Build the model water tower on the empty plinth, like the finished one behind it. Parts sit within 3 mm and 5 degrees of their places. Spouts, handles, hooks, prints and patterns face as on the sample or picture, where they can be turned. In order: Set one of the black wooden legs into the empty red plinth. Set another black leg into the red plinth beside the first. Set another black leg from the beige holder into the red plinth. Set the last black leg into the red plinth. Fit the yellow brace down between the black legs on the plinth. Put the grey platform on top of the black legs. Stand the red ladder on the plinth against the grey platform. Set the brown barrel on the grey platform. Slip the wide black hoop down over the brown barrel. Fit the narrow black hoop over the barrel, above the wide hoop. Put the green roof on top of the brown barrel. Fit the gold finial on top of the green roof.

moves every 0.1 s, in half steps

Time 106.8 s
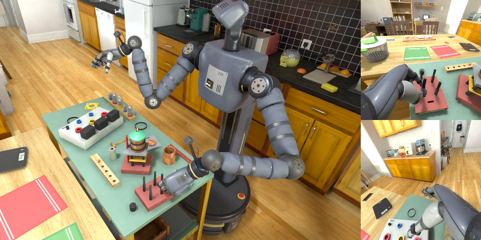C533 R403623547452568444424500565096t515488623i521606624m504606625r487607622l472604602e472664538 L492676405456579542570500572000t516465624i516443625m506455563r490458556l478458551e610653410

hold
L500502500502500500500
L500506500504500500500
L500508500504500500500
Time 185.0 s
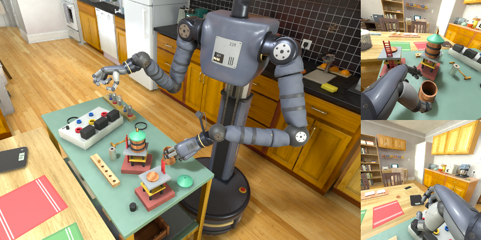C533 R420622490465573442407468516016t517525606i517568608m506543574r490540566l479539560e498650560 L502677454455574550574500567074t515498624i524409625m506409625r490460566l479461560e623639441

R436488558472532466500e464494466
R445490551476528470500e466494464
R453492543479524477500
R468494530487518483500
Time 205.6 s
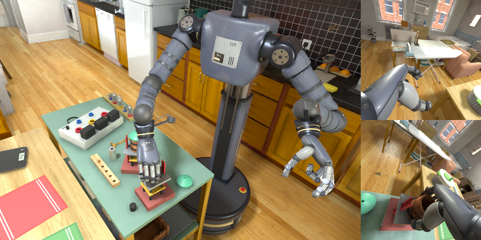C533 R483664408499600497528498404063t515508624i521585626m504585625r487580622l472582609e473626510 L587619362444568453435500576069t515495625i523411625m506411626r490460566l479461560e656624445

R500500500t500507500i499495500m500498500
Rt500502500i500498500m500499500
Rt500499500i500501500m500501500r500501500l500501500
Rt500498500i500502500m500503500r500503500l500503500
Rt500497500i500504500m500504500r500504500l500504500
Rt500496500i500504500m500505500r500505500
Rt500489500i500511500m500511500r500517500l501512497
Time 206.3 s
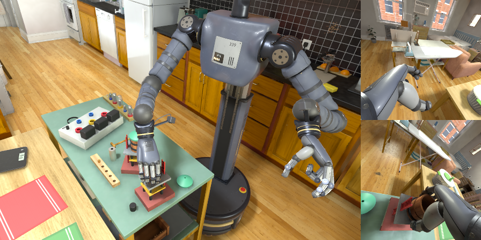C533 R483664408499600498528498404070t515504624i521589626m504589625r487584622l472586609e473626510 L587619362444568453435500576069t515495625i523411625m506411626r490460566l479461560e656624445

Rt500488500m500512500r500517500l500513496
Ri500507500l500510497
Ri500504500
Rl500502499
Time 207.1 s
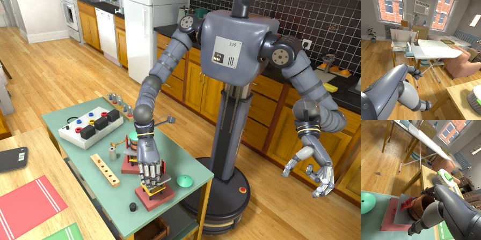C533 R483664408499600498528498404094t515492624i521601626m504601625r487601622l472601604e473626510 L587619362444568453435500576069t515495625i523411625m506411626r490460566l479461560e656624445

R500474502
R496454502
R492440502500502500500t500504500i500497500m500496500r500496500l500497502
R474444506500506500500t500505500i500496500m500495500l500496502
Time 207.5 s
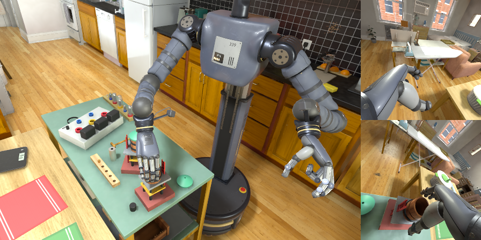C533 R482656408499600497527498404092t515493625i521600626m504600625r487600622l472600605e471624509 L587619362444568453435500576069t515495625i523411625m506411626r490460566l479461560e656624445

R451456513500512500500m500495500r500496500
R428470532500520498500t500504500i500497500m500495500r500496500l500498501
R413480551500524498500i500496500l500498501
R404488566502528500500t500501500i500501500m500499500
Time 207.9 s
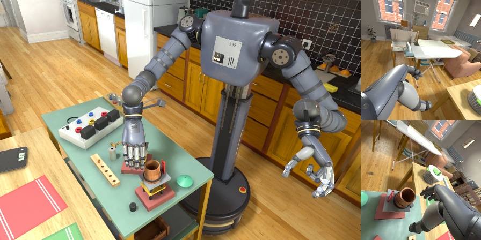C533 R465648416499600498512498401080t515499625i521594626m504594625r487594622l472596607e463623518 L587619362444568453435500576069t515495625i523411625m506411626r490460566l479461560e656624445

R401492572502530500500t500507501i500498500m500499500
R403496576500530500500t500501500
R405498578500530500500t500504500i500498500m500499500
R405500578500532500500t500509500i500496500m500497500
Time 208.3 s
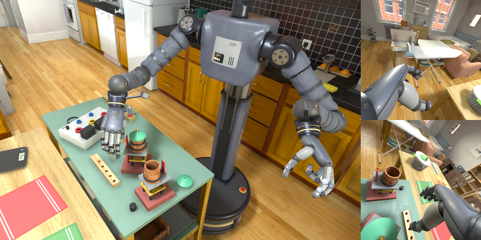C533 R447647430499600498493498400076t515502625i521593626m504593625r487594622l472595607e458623530 L587619362444568453435500576069t515495625i523411625m506411626r490460566l479461560e656624445

R405500578500532500500t500498500i500500499m500501500
R407500581500530500500m500501500
R407500581500530500500i500502500
R407500581502532500500
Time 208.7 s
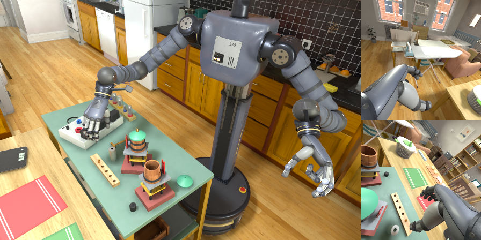C533 R427647446499600498470497405077t515501625i521593625m504593625r487594622l472595607e453622544 L587619362444568453435500576069t515495625i523411625m506411626r490460566l479461560e656624445

R407502581502532500500
R409504581500530500500
R411508583500530500500
R415514587500532500500
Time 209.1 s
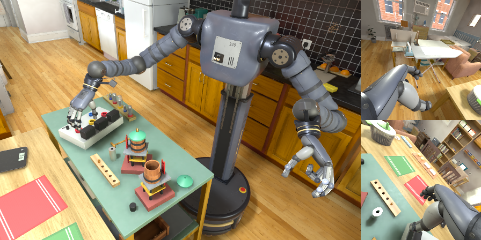C533 R407648463499600498449498414078t515500625i521593626m504593625r487594622l472595607e451620556 L587619362444568453435500576069t515495625i523411625m506411626r490460566l479461560e656624445

R418520591500534500500
R422524592500534500500
R426528594502534500500
R432534596502534500500
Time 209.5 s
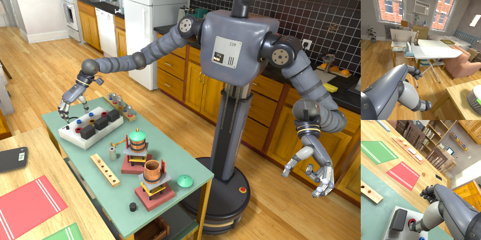C533 R389653483499600499429498430078t515500625i521593626m504593625r487594622l472595607e451618566 L587619362444568453435500576069t515495625i523411625m506411626r490460566l479461560e656624445

R436540596500534500500
R440546597500534500500
R444548599500534500500
R448550599500534500500
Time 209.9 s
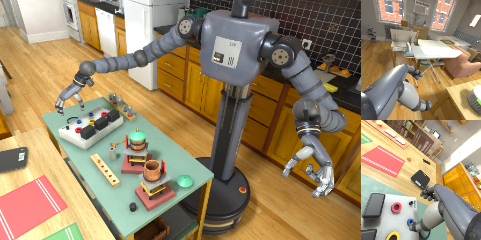C533 R376662504499600499414499450078t515500625i521593626m504593625r487594622l472595607e454618574 L587619362444568453435500576069t515495625i523411625m506411626r490460566l479461560e656624445

R450552599502534502500
R450554595502532502500
R455556589500530500500
R466560568500524500500
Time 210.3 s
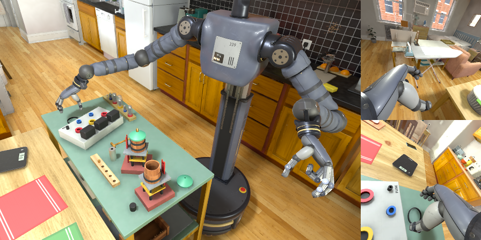C533 R365674524499600499404499472078t515500625i521593626m504593625r487594622l472595607e455619576 L587619362444568453435500576069t515495625i523411625m506411626r490460566l479461560e656624445

R477560543502516500500
R489548519
R496530506500502502500
R500516502
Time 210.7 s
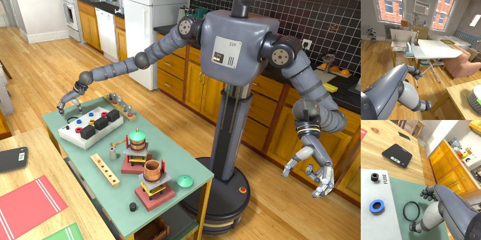C533 R362684530499600499402499479078t515500625i521593626m504593625r487594622l472595607e456621573 L587619362444568453435500576069t515495625i523411625m506411626r490460566l479461560e656624445

hold
hold
R500500498
hold
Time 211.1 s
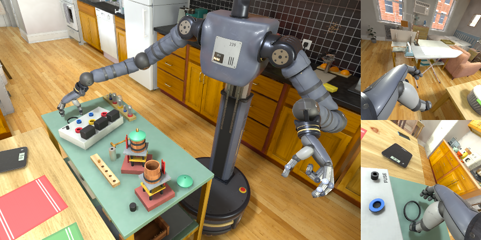C533 R362685530498600499402498479078t515500625i521593626m504593625r487594622l472595607e456622573 L587619362444568453435500576069t515495625i523411625m506411626r490460566l479461560e656624445

hold
R500508500
R498520500
R498532498
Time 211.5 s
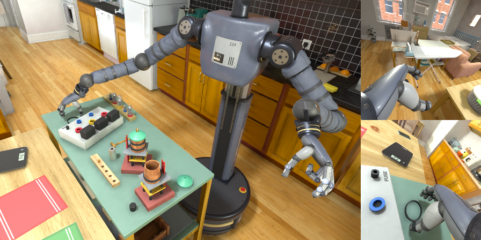C533 R362688530498600499402498479078t515500625i521593626m504593625r487594622l472595607e456622572 L587619362444568453435500576069t515495625i523411625m506411626r490460566l479461560e656624445

R498538498
R500534498
R500524500
R500512500502500500500
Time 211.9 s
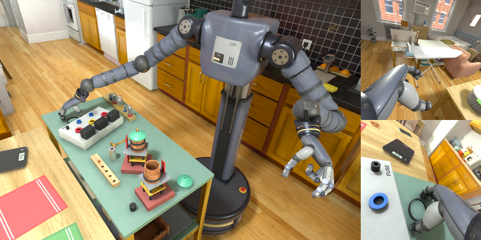C533 R361694530498600499402498479078t515500625i521593626m504593625r487594622l472595607e456623567 L587619362444568453435500576069t515495625i523411625m506411626r490460566l479461560e656624445

hold
hold
hold
Rt500500499
hold
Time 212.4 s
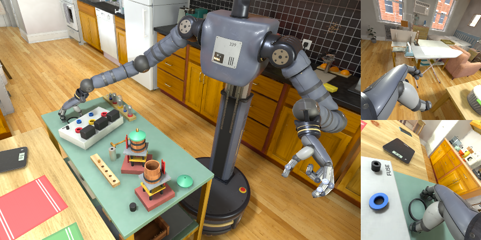C533 R361694530499600500402499479078t515500624i521593626m504593625r487594622l472595607e456623567 L587619362444568453435500576069t515495625i523411625m506411626r490460566l479461560e656624445

Rt500502500i500499500m500499500
Rt500508501i500496500m500498500
Rm500496500r500492500l501493502
Ri500497500
Rt500507500i500497500m500497500l500494502
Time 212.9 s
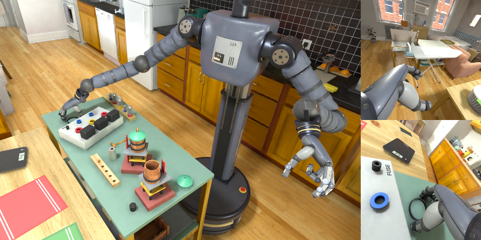C533 R362694530499600500402499479072t515503625i521590626m504590625r487588622l473590609e456623567 L587619362444568453435500576069t515495625i523411625m506411626r490460566l479461560e656624445

Rt500507500m500498500r500497500
Ri500498500m500498500r500498500l500498500
Rt501507500i500497500m500497500r500497500l500497500
Rt501507500m500497500r500497500l500497500
Rt501507500i500497500m500497500
Rt500508500i500497500m500497500
Ri500497500m500497500
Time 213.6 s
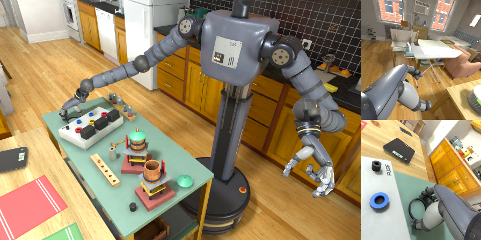C533 R362694530499600500402499479060t515509624i521584626m504584625r487583622l472584609e456623567 L587619362444568453435500576069t515495625i523411625m506411626r490460566l479461560e656624445

Rt500507500
Rt500503500i500501500m500501500r500503500l500503500
Rt500496500i500506500m500506500r500507500l501504499
Rt500492500i500509500m500509500r500510500l500509498
Rt500491500i500508500m500508500r500508500
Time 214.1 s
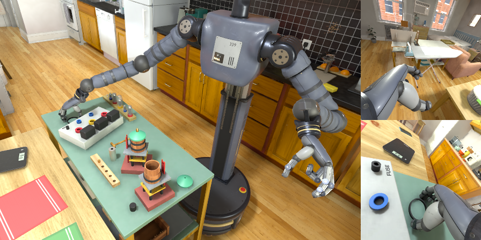C533 R361694530499600500402499479070t515506625i521591626m504591625r487591622l472592608e456623567 L587619362444568453435500576069t515495625i523411625m506411626r490460566l479461560e656624445

Rt500491500
Rt500493500l500502499
Rt501494500
Rt501497499
Rt500503500i500499500m500499500
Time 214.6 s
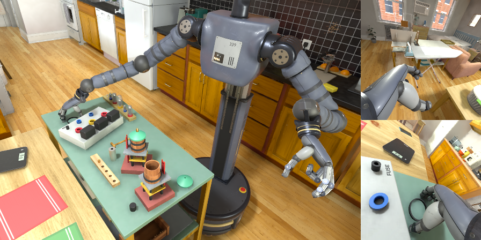C533 R361694530498600500402499479081t515497624i521593626m504593625r487594622l473593608e456623567 L587619362444568453435500576069t515495625i523411625m506411626r490460566l479461560e656624445

Rt500511501i500496500m500497500
Rt501518501i500492500m500495500
Rt501516501i500494500m500496500
Rt500498500i500504500m500503500
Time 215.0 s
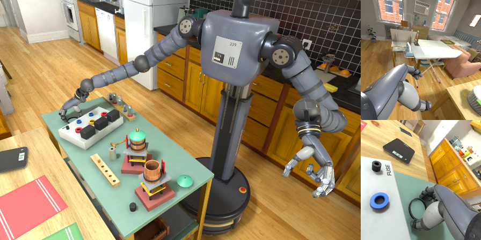C533 R362694530499600500402499479064t515508625i521586626m504589625r487594622l473593608e456623567 L587619362444568453435500576069t515495625i523411625m506411626r490460566l479461560e656624445

R498498500t500491499
R500486500t500490499
R500466500
R502452502t500499500
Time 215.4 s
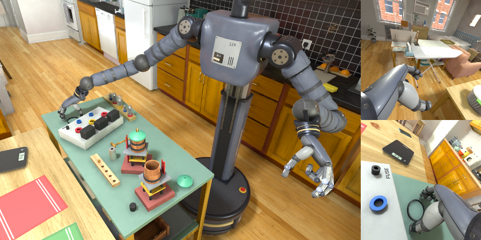C533 R362689529499600500402499479079t515499624i521593626m504593625r487594622l473593608e456623569 L586619362444568453435500576069t515495625i523411625m506411626r490460566l479461560e656624445

R500438502t500501500
R500434500e494476534
R500440500
R502458500
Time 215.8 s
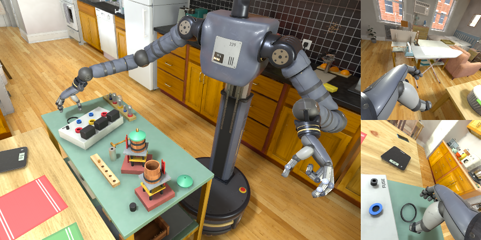C533 R362677530498600500402498479078t515500624i521593626m504594625r487594622l473593608e455619576 L587619362444568453435500576069t515495625i523411625m506411626r490460566l479461560e656624445

R500484500
R500508500498500500500
R500534498
R500546500
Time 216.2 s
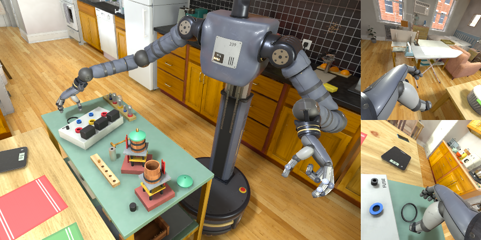C533 R362680530499600500402499479078t515500624i521593626m504594625r487594622l473593608e455619575 L587619362444568453435500576069t515495625i523411625m506411626r490460566l479461560e656624445

R500540500
R500526500
R500512500
R500506500
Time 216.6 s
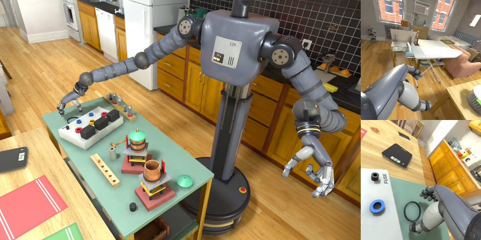C533 R362685530498600500402498479078t515500624i521593626m504594625r487594622l473593608e455621573 L587619362444568453435500576069t515495625i523411625m506411626r490460566l479461560e656624445

hold
hold
hold
R500508500
R500520500
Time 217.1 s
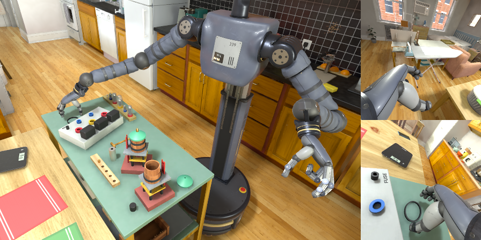C533 R362686530498600500402498479078t515500624i521593626m504594625r487594622l473593608e455621572 L587619362444568453435500576069t515495625i523411625m506411626r490460566l479461560e656624445

R500534500
R500540500
R500534500
R500524500
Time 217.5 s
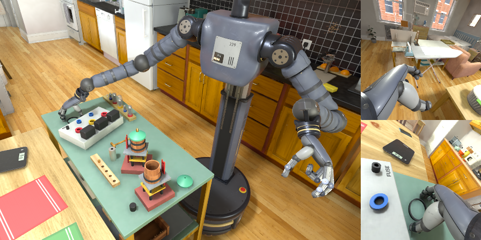C533 R361693530499600499402498479078t515500624i521593626m504594625r487594622l473593608e456623568 L587619362444568453435500576069t515495625i523411625m506411626r490460566l479461560e656624445

R500512500
hold
Rt500501500
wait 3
R500502502t500505500i500497500m500496500r500497500l500495502
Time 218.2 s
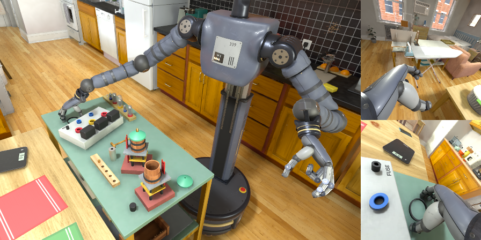C533 R361694529499600499402498479078t515500624i521593626m504594625r487594622l473593608e455623567 L587619362444568453435500576069t515495625i523411625m506411626r490460566l479461560e656624445

Rt500512500i500490500m500488500r500489500
Rt500505500i501500500m500497500r500495500l500497501
Rt500507501i500499500m500499500r500495500l500497500
R500504500t500509500i500497500m500499500r500496500l500496500
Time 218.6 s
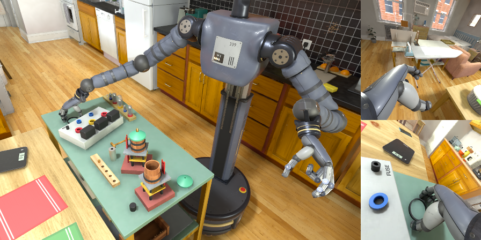C533 R361694530499600500402499479068t515505625i521589626m504588625r487586622l473585610e455623567 L587619362444568453435500576069t515495625i523411625m506411626r490460566l479461560e656624445

Rl500498499
Rm500498500l499501499
Rt501507500i500497500m500498500l499503498
Rt501507500m500497500r500497500l499500498
R500502500t501507500i500497500
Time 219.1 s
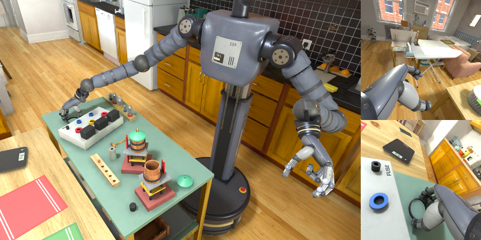C533 R362694530499600500402499479059t515510624i521584626m504585625r487582622l473582611e455623567 L587619362444568453435500576069t515495625i523411625m506411626r490460566l479461560e656624445

R500494500t501508500i500497500
R500480498500500500500i500496500l499500499
R502456492m500497499r500499500
R509434485500496498500t500507499
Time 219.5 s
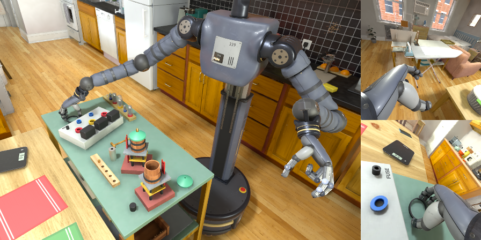C533 R362689529499600500402499479058t515511625i521584626m504585625r487579622l472581609e456622570 L586619362444568453435500576069t515495625i523411625m506411626r490460566l479461560e656624445

R516414467498492498500
R523402453498490496500
R527396444498488494500
R530394438498486494500
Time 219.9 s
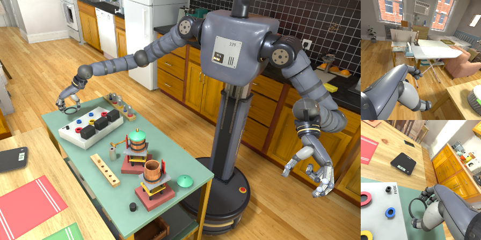C533 R366670520501600499404501472058t515511624i521584626m504584625r487579622l472581609e454618575 L587619362444568453435500576069t515495625i523411625m506411626r490460566l479461560e656624445

R532398434498484494500
R536402428498484494500
R541410424498482492500
R545416419496480492500
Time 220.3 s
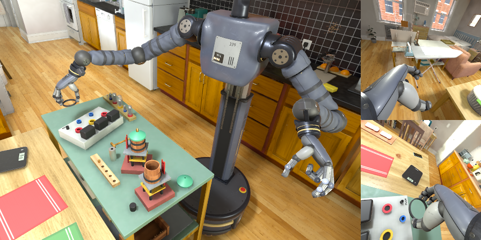C533 R375649505506600499408505461058t515511624i521584626m504584625r487579622l472581609e450614572 L587619362444568453435500576069t515495625i523411625m506411626r490460566l479461560e656624445

R549424415496478494500
R551432411496476494500
R556438405496476494500
R560444403496476494500
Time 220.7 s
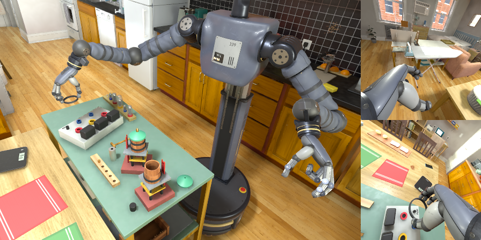C533 R386634486511599498416508446058t515511624i521584626m504584625r487579622l472581609e446612561 L587619362444568453435500576069t515495625i523411625m506411626r490460566l479461560e656624445

R564448404498474496500
R566450406496472496500
R568452406496472496500t499506500m500497500
R570454408496472496500
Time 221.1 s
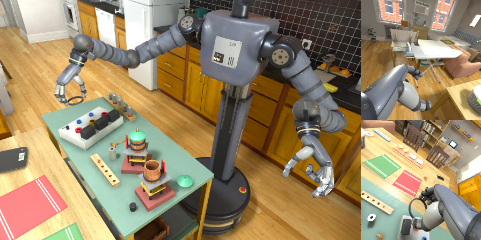C533 R401623466514599498429509430058t515511624i521584626m504584625r487579622l472581609e445610547 L587619362444568453435500576069t515495625i523411625m506411626r490460566l479461560e656624445

R574456408496470498500
R578460410496468498500
R581462413496468500500
R585464415496468500500
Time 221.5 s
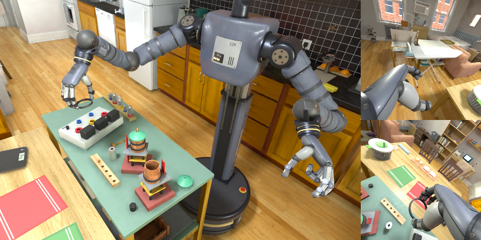C533 R417614447515599500447508416058t514511624i521584626m504584625r487579622l472581609e446607532 L587619362444568453435500576069t515495625i523411625m506411626r490460566l479461560e656624445

R589468415496466502500
R593472419496464502500
R597478424496464504500
R601486426496464504500
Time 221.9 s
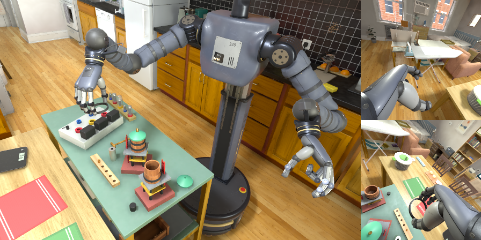C533 R440608428513599501474504404058t514511624i521584626m504584625r487579622l472581609e452604514 L587619362444568453435500576069t515495625i523411625m506411626r490460566l479461560e656624445

R604496430496462506500
R604510436496460508500
R602534444496462508500
R597556450496464506500
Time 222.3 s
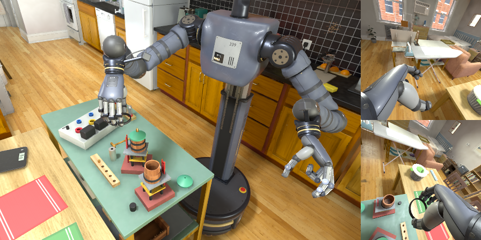C533 R460611417508600501498501400058t514511624i521584626m504584625r487579622l472581609e457605507 L587619362444568453435500576069t515495625i523411625m506411626r490460566l479461560e656624445

R587578459496468506500
R576592469496472508500
R566602476496476508500t501507500
R557602481498478506500
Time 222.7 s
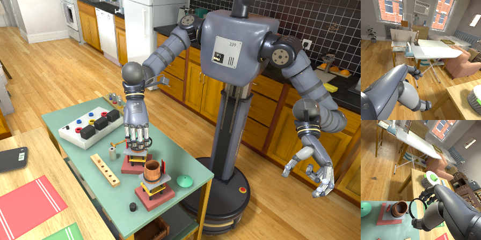C533 R476629409502600500520499402058t514511624i521584626m504584625r487579622l472581609e465614505 L587619362444568453435500576069t515495625i523411625m506411626r490460566l479461560e656624445

R541596488498484504500
R522582493498492502500
R508558498
R502534500
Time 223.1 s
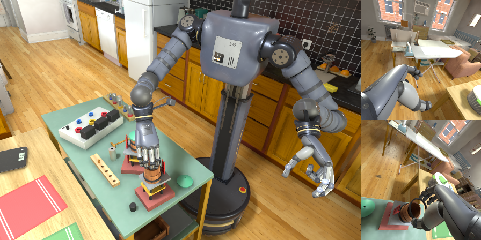C533 R482647408501600499528499404058t515511625i521584626m504584625r487579622l472581609e470621507 L587619362444568453435500576069t515495625i523411625m506411626r490460566l479461560e656624445

R500516500
hold
R500500500
hold
hold
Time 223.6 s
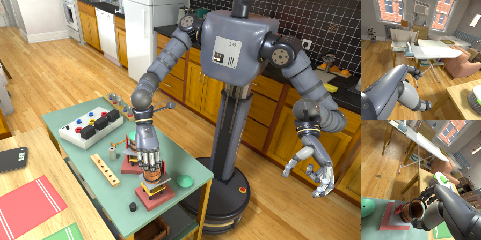C533 R483649408501600499528499404058t515511625i521584626m504584625r487579622l472581609e470622507 L587619362444568453435500576069t515495625i523411625m506411626r490460566l479461560e656624445

R502500502500500504500
R506500504498500508500
R508500504497500512500
R506502504499500510500
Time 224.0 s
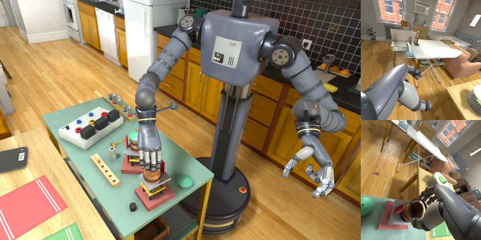C533 R484649408494600498528499404058t515511625i521584626m504584625r487579622l472581609e470623508 L587619362444568453435500576069t515495625i523411625m506411626r490460566l479461560e656624445

R504506502500500506500
R500510500
R496508500
R494504500
